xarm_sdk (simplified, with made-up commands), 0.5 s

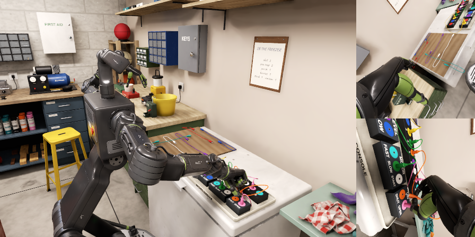R 398 -505 78, 31 -48 -82, 87 50 4, 1, tips 18 34 107, 19 56 108, 7 44 65, -10 42 57, -22 42 52. L 300 399 367, -1 0 -100, -87 49 1, 96, tips 15 12 123, 21 -106 124, 4 -106 125, -13 -107 122, -28 -104 102. Base. Camera -214 -1043 686, 47 81 -34, 86 -50 0
right.set_servo_cartesian([398.1, -505.5, 78.2, 177.5, 35.0, 118.3])
right.set_gripper_position(8)
right.move_thumb(17.9, 34.0, 106.5)
right.move_index(18.9, 55.8, 108.1)
right.move_middle(6.5, 44.1, 64.9)
right.move_ring(-10.0, 42.3, 57.1)
right.move_little(-22.0, 41.6, 52.0)
left.set_servo_cartesian([299.6, 398.7, 367.4, 179.5, -0.2, -119.6])
left.set_gripper_position(850)
left.move_thumb(15.1, 12.0, 123.1)
left.move_index(21.1, -105.7, 124.2)
left.move_middle(4.0, -106.2, 125.3)
left.move_ring(-12.5, -106.9, 121.5)
left.move_little(-28.1, -104.4, 102.2)
base.move(0.0, 0.0, 0.0)

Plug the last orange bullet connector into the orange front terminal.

right.set_servo_cartesian([401.4, -507.8, 66.2, 177.4, 35.0, 118.3])
right.set_gripper_position(0)
right.move_thumb(18.0, 37.9, 104.7)
right.move_index(19.5, 51.3, 105.5)
right.move_middle(6.5, 44.6, 64.4)
right.move_ring(-10.1, 42.4, 57.1)
right.move_little(-21.2, 41.1, 51.4)
left.set_servo_cartesian([299.4, 398.6, 367.5, 179.5, -0.2, -119.6])
